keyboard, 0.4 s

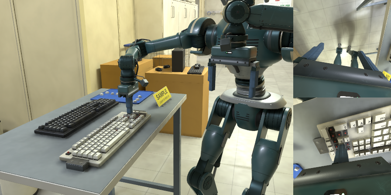R -85 370 1093, 0 100 0, -36 0 -93, 0. L 233 191 725, 0 100 0, -72 0 70, 110. Base. Camera 419, -1 28 96, 100 3 0

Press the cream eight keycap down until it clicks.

R> f17
